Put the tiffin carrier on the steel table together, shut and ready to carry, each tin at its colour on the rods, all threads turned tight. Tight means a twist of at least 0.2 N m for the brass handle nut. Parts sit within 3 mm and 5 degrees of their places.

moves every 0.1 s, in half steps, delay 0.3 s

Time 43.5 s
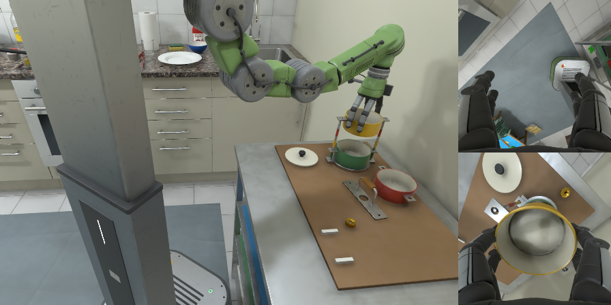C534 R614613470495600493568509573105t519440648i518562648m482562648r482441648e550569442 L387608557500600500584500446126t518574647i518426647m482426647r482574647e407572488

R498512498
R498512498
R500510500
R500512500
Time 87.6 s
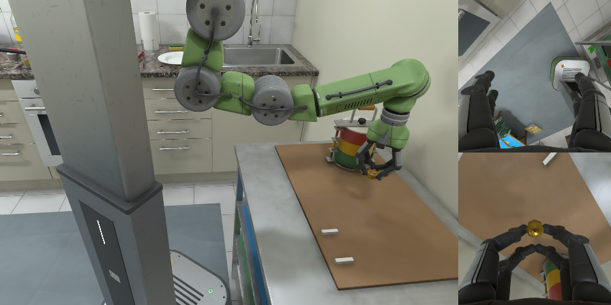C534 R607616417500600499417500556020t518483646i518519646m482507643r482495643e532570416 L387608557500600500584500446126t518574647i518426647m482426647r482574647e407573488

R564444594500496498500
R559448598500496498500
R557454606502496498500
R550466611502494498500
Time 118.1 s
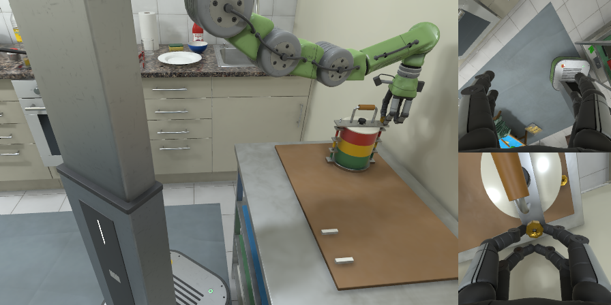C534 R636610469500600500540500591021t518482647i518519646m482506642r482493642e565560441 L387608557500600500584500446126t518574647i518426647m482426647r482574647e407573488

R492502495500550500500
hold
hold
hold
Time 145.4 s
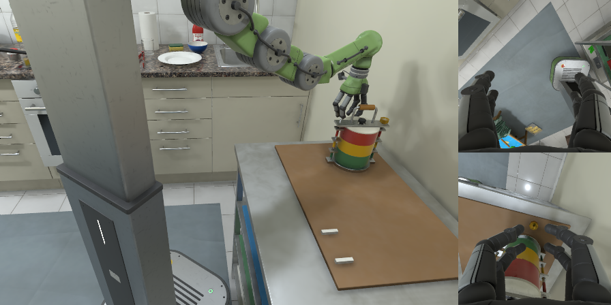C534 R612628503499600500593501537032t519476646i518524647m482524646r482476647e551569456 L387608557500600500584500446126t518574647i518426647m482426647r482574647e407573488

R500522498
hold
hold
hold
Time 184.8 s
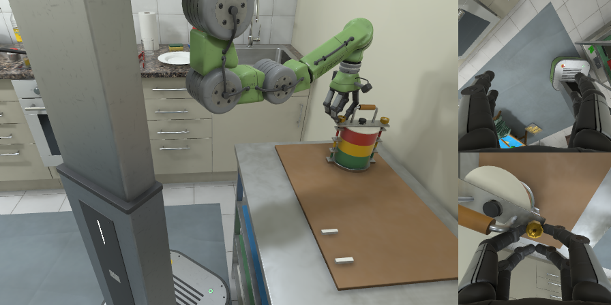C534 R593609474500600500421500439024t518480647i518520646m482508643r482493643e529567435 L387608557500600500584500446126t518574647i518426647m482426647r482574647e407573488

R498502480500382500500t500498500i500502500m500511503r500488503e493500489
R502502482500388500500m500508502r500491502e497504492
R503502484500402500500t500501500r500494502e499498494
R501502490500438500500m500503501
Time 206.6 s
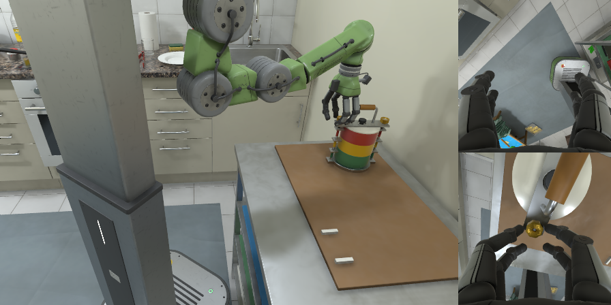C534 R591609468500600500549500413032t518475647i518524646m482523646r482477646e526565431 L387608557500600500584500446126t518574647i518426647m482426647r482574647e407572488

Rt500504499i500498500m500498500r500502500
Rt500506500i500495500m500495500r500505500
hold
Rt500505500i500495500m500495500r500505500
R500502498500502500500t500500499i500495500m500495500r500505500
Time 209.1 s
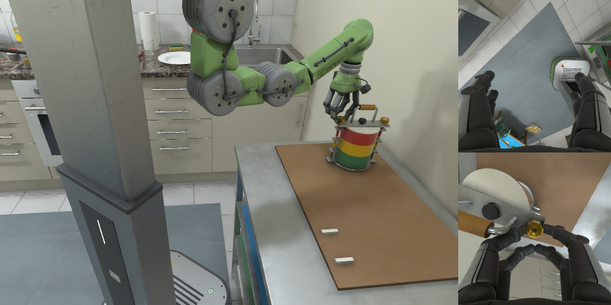C534 R594609474501600500410501457020t518482647i518519646m482507643r482494643e530570436 L387608557500600500584500446126t518574647i518426647m482426647r482574647e407572488

R489502487500398500500t500498500i500502500m500502500r500498500
R490500483500386500500t500498500i500502500m500503500r500497500
R492500481500382500500t500495500i500505500m500509501r500492501
R496502480500382500500t500496499m500511502r500488502e491492489
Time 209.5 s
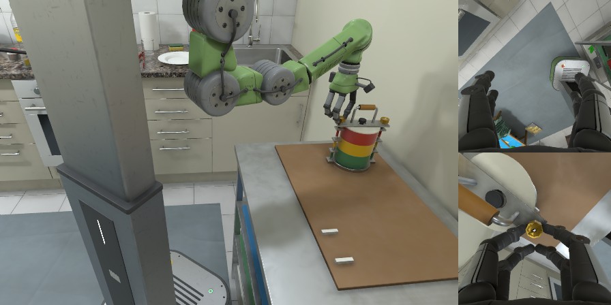C534 R592609473500600500433500426024t519480647i518521647m482508643r482492643e529569435 L387608557500600500584500446126t518574647i518426647m482426647r482574647e407572488

R500502482500390500500t500498500i500502500m500511503r500488503e497498492
R503502486500404500500i500499500m500508503e500502496
R503500490500442500500m500505502r500495502e500502498
R500502496500478500500i500499500m500503501e500502500
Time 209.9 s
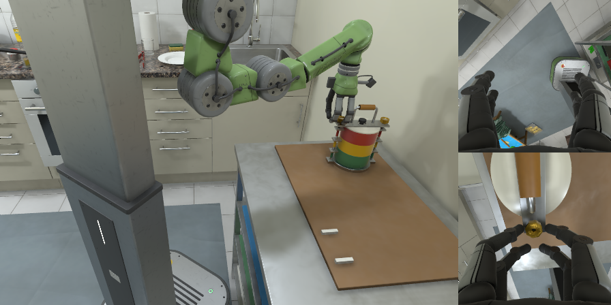C534 R591609469500600500521500402034t519475647i518525647m482518645r482482645e526566432 L387608557500600500584500446126t518574647i518426647m482426647r482574647e407572488

hold
Rr500499500
Rt500504500i500497500m500497500r500503500
R500500498500502500500t500506500i500495500m500495500r500505500
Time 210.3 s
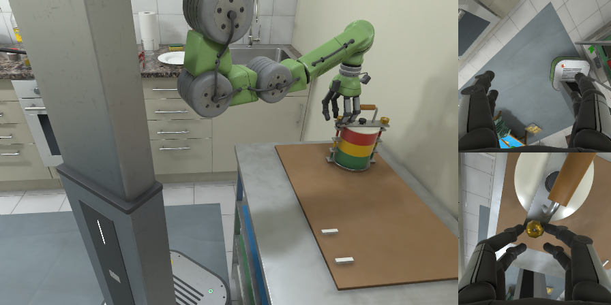C534 R591609468500600500546500411032t519476647i518524647m482523646r482477647e526566432 L387608557500600500584500446126t518574647i518426647m482426647r482574647e407572488

Rt500506500r500505500
R500502498500502500500t500506500i500495500m500495500r500505500
R498502498t500502499i500499500m500498500r500502500
R498502498500502500500t500506498i500494498m500495498r500506498
R498502500500508500500t500509496i500488496m500490496r500510496
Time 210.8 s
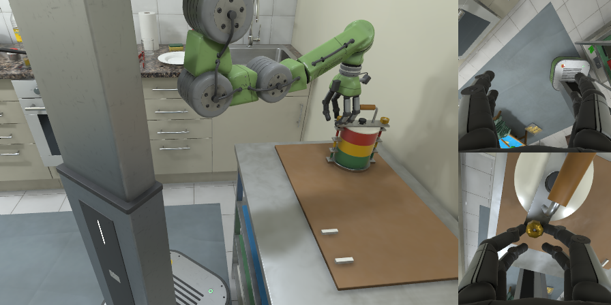C534 R592609468500600500545500411024t519480647i518520647m482519647r482481647e526566432 L387608557500600500584500446126t518574647i518426647m482426647r482574647e407572488

R498502504500540500500t500512495i500484494m500487495r500513494
R497504510500576500500r500510496
R499502514500602500500t500512496m500494498r500506498
R501502516500614500500i500484495e507512511
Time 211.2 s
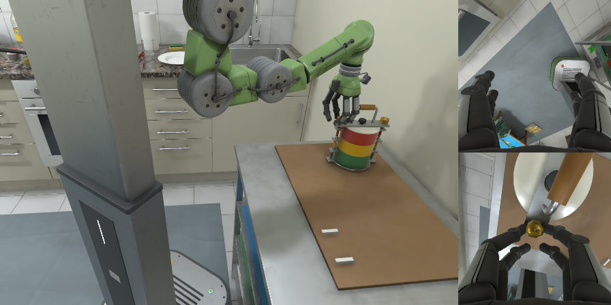C534 R591609468500600500540500408021t519482647i518519647m482512644r482489644e526567432 L387608557500600500584500446126t518574647i518426647m482426647r482574647e407572488

R505502514500618500500
R507502513500618500500e509498509
R509502511500610500500e509496509
R509502507500594500500e509498507
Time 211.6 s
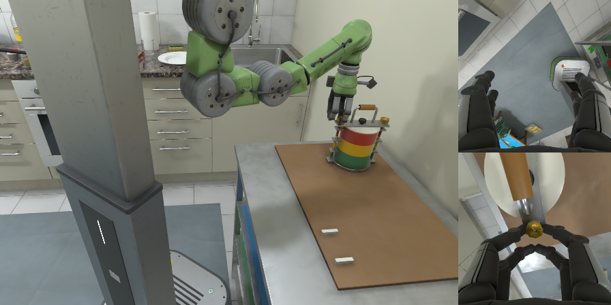C534 R591609472500600500466500406020t518482647i518519646m482507643r482494642e528570434 L387608557500600500584500446126t518574647i518426647m482426647r482574647e407572488

R506502503500558500500
hold
hold
Ri500486495m500497499r500502499
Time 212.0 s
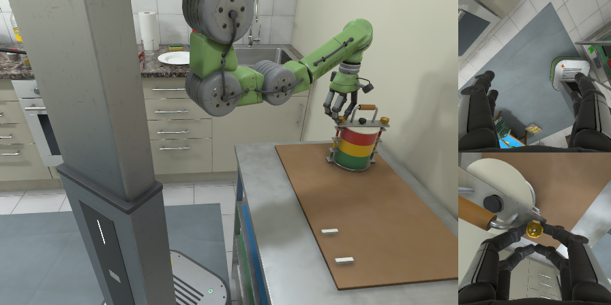C534 R593609474500600500412500453020t518482647i518518647m482507643r482494642e530569436 L387608557500600500584500446126t518574647i518426647m482426647r482574647e407572488

Rt500509497i500489496m500498499
Rt500503499i500496499m500499500r500501500
R498500498500492500500t500499500i500501500m500501500r500499500
R494500495500456500500t500499500i500501500
R489502491500418500500t500498500i500502500m500502500r500498500
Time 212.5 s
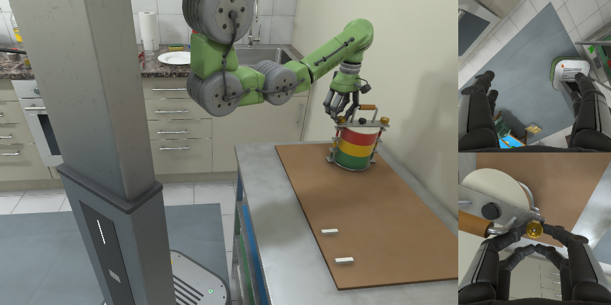C534 R594609474500600500410500456021t518481647i518519647m482507643r482494643e530569436 L387608557500600500584500446126t518574647i518426647m482426647r482574647e407572488

R487502487502394500500t500498500i500502500m500503500r500497500
R490500483502384500500t500494500i500505500m500509501r500491501
R494500481500380500500t500495499i500505499m500511502r500488502e487486487
R498502480500382500500t500498500i500503500m500511503r500488503e493496491
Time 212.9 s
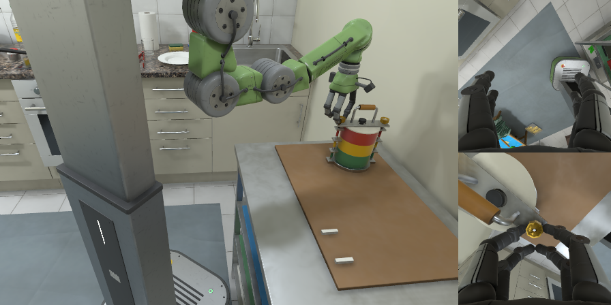C534 R592610473500600500435500424026t518479647i518521647m482509643r482492643e529568435 L387608557500600500584500446126t518574647i518426647m482426647r482574647e407572488

R502502480500388500500t500501500i500500499m500508503e497502492
R503500484500400500500i500499500r500495502e499500494
R501500490500436500500m500503501r500497501
R500502496500476500500
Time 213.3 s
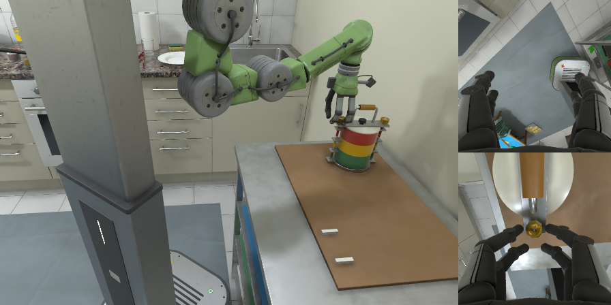C534 R591610469500600500515500401035t518475647i518525647m482520645r482480645e526565432 L387608557500600500584500446126t518574647i518426647m482426647r482574647e407572488

hold
hold
Rt500504499i500498500m500497500r500502500
R498502498t500506499i500496500m500495500r500504500
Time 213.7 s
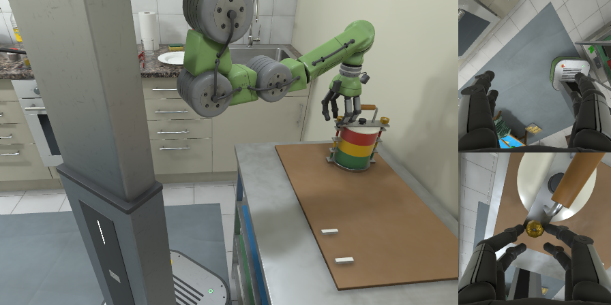C534 R592609468500600500551500414032t518476647i518524646m482523647r482477646e526565431 L387608557500600500584500446126t518574647i518426647m482426647r482574647e407572488

R498502498500502500500t500506500i500496500m500495500
Rt500505500i500496500m500495500r500504500
R500500500500502500500t500499500i500496500m500495500r500504500
R500502500500508500500i500495500r500504500
R498504504500544500500t500504499i500496499m500496499r500503499
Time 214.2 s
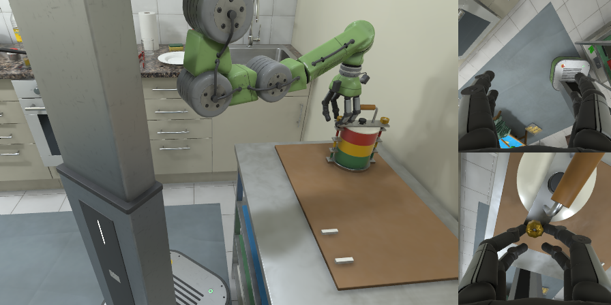C534 R591609468500600500550500414024t518481647i518521646m482519647r482480646e526565431 L387608557500600500584500446126t518574647i518426647m482426647r482574647e407572488

R495504510500582500500t500509497i500491496m500492496r500507497
R495504516500606500500t500514496i500486494m500487494r500512495
R498502518500616500500
R503502516500618500500i500486495e509506511
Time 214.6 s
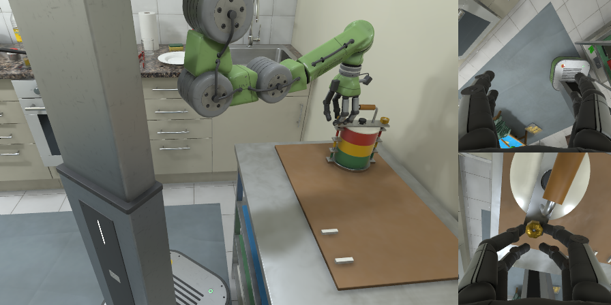C534 R591610469500600500522500402022t518481647i518519646m482513646r482485645e527567432 L387608557500600500584500446126t518574647i518426647m482426647r482574647e407572488

R507502513500618500500t500511496m500497499e509496511
R509502511500614500500i500485495e509496509
R509502509500602500500
R506502503500562500500
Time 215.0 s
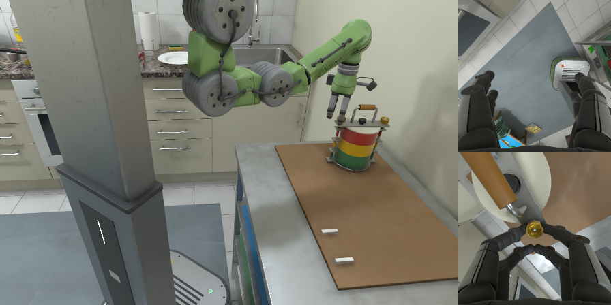C534 R592610473500600500441500420021t518482647i518519646m482505642r482492643e529569435 L387608557500600500584500446126t518574647i518426647m482426647r482574647e407572488

R500502500
R498502498500504500500
hold
Rt500509497i500489496m500498499r500502499
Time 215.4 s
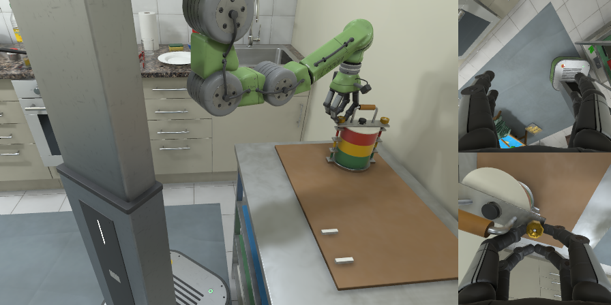C534 R594610474500600500410500456021t518482647i518519646m482505642r482492643e530570436 L387608557500600500584500446126t518574647i518426647m482426647r482574647e407572488

R498500498t500503499i500496499m500499500r500501500
R496500498500492500500t500499500i500501500m500501500r500499500
R492500495500464500500t500499500i500501500r500499500
R491500493500432500500t500498500i500502500m500502500r500498500
R489500487500406500500t500498500i500503500m500503500r500497500
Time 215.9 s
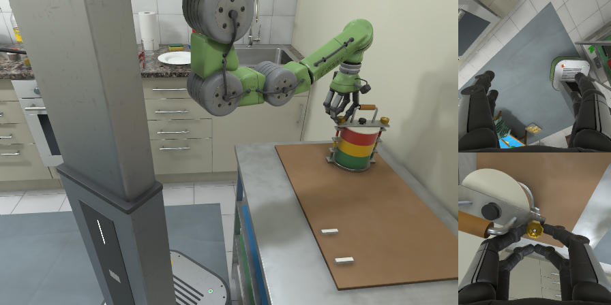C534 R594610474500600500410500456022t518481647i518519646m482506643r482492643e530570436 L387608557500600500584500446126t518574647i518426647m482426647r482574647e407572488

R489500485500390500500t500495500i500505500m500508501r500492501
R492502481500384500500i500505500m500512502r500490502
R496502480500382500500t500498499i500502500m500512503r500490503e491490489
R500502480500382500500i500499500m500510503r500492503e497498492
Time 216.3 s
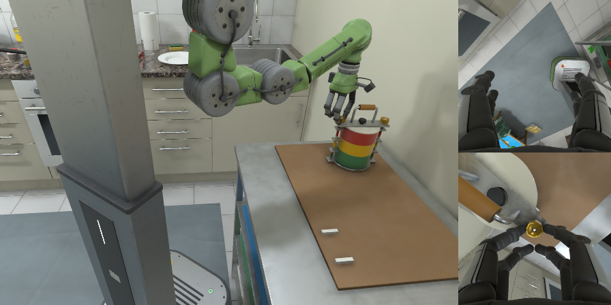C534 R592609473501600500437500422026t518479647i518522646m482508643r482490643e528568434 L387608557500600500584500446126t518574647i518426647m482426647r482574647e407572488

R504500482500382500500e501500494
R505500484500396500500i500499500r500497501e501494494
R507502489500414500500e502492496
R505502492500448500500m500501500e502492498
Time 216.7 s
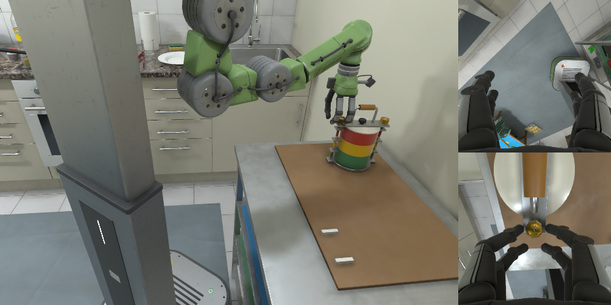C534 R591610469501600500519500402033t518476646i518525646m482520645r482479646e526566432 L387608557500600500584500446126t518574647i518426647m482426647r482574647e407572488

Rr500499500
hold
hold
Rt500505500i500496500m500496500r500505500
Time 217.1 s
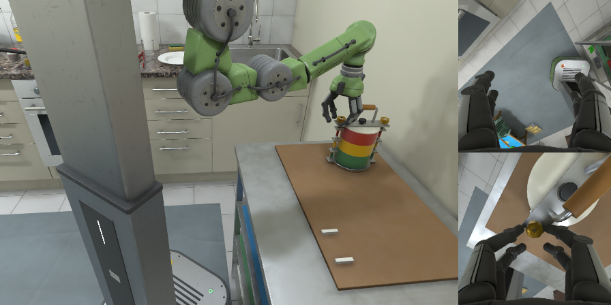C534 R592609467500600500573500431032t518476646i518524646m482523646r482477647e526564431 L387608557500600500584500446126t518574647i518426647m482426647r482574647e407572488

Rt500509500
R498502500500502500500t500504500i500496500m500496500r500505500
Rt500499500i500496500m500496500r500505500
R498502498i500501500m500496500r500504500
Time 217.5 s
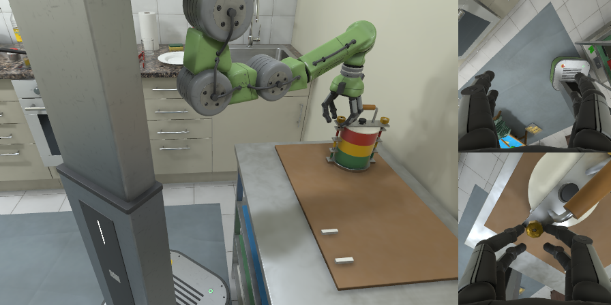C534 R592609467500600500572500431026t518480646i518522646m482521646r482479647e526564431 L387608557500600500584500446126t518574647i518426647m482426647r482574647e407572488

R498502498500506500500t501500500i500499500m500499500r500501500
R496502504500536500500t500505499i500494498m500496499r500504498
R493502507500568500500t500509498i500488496m500492497r500509496
R493502511500594500500t500511497i500484495m500487495r500514495
